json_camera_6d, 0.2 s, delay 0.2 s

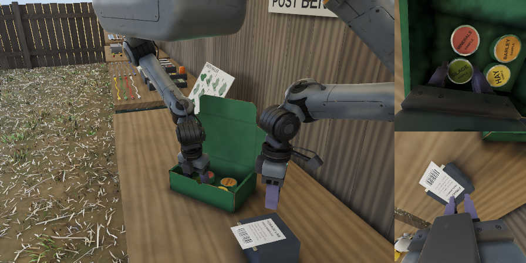R 188 172 764, 2 92 39, 36 -37 85, 22. L 1 175 1051, 13 82 55, 83 21 -51, 55. Base. Camera 611, -2 -92 -40
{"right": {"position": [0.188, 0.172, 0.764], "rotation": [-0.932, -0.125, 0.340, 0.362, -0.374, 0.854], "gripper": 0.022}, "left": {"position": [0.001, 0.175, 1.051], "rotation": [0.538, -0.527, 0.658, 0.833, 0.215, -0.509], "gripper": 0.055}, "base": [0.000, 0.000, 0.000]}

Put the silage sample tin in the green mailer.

{"right": {"position": [0.188, 0.172, 0.764], "rotation": [-0.932, -0.125, 0.340, 0.362, -0.375, 0.854], "gripper": 0.022}, "left": {"position": [0.001, 0.184, 1.055], "rotation": [0.538, -0.527, 0.658, 0.833, 0.214, -0.510], "gripper": 0.070}, "base": [0.000, 0.000, 0.000]}
